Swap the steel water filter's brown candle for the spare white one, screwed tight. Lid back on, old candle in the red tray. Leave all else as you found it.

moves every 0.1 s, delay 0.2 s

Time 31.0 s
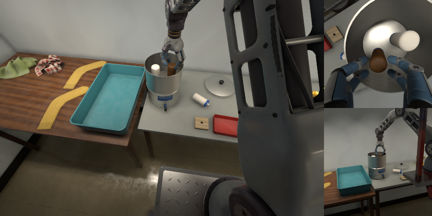C555 R515614402500600500436500577045t518469646i518530646m482531647r482469646e532502323

R500500500500554500500
R500500500500554500500
R500500500500554501500
R501500500500554501500
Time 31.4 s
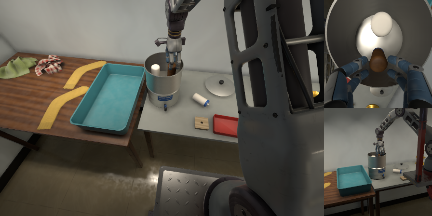C555 R515615402500600500502500600045t518469646i518530646m482531647r482469646e532502323

R500500500500554500500
R499500500500554500500
R500500500500554500500
R501500500500554500500
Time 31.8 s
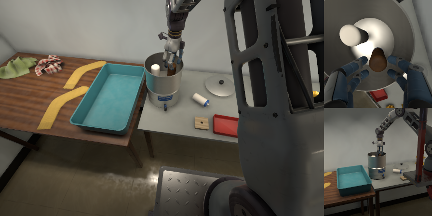C555 R515614402500600500580500560045t518469646i518530646m482531647r482469646e532502323

R500500500500554500500
R500502500500554500500
R500504500500554500500
R500506500500554500500
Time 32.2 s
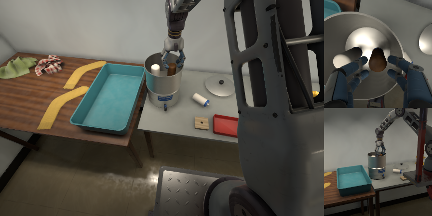C555 R515615402500600500599500483045t518469646i518530646m482531647r482469646e532502323

R500507500500553500500
R500507500500545500500
R500506499500535500500
R500503500500520500500
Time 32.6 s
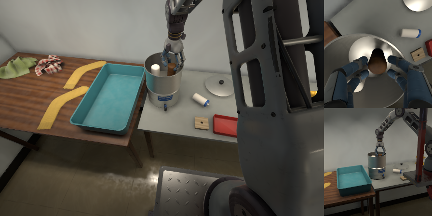C555 R515617402500600500566500425045t518469646i518530646m482531647r482469646e532504324

hold
hold
hold
R499502500t500503500i500497500m500497500r500503500
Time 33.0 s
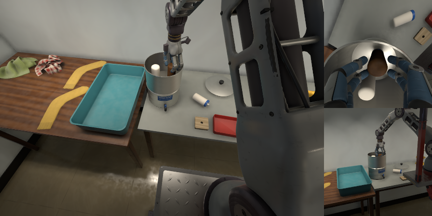C555 R515618402500600500545500411045t518469646i518530646m482531647r482469646e532504324

R499503500t500504500i500496500m500495500r500504500
R499504500t500504500r500504500
Rt500504500i500496500m500495500r500504500
R500501501t500504500i500496500m500495500r500504500
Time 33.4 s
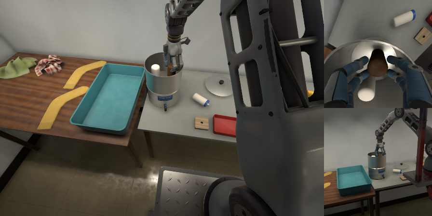C555 R515620402500600500545500411037t518473646i518526646m482526647r482473646e532505325

Rt500504500r500504500
R500501500t500503499i500496499m500495499r500504499
R500501500500498500500t500510497i500485496m500485495r500514496
R500501500500487500500t500517494i500475491m500475490r500524491
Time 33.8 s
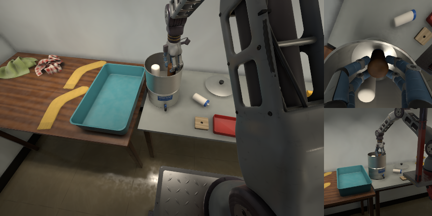C555 R515620402500600500546500411033t518476646i518524646m482523647r482476646e532505325

R500500500500473500500t500518493i500474490m500474489r500525490
R500500500500460500500m500476490
R500500500500450500500t500515494i500476491m500477491r500522491
R500499500500446500500t500516494i500476490m500477490r500523491
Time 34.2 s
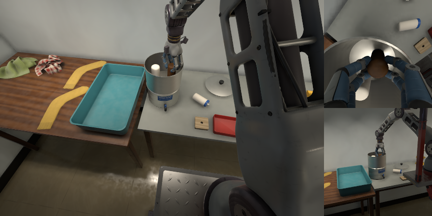C555 R515620402500600500581500441029t519478646i518522646m482521646r482478645e532505325

R500499500500446500500t500517494i500473489m500474489r500525490
R500499500500446500500t499519492i500471487m500472487r500527488
R500499500500446500500t499518493m500473488
R500499500500446500500i500472488r500526489
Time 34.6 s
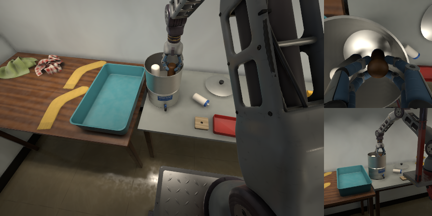C555 R515620402500600500598500518028t519478645i518522646m482521646r482479645e532505325

R500499500500446500500m500474488r500525489
R499499500500446500500
R499499500500446500500
R499499500500446500500
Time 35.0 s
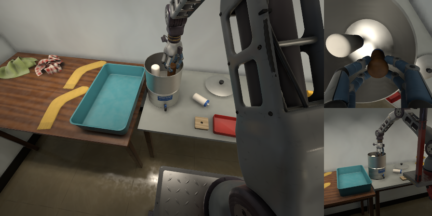C555 R515620402500600500563500577028t519478645i518522646m482521646r482479645e532505325

R499499500500445500500t499517494i500473489m500475489r500525490
R499499500500445500500
R499499500500446500500
R499499499500446499500
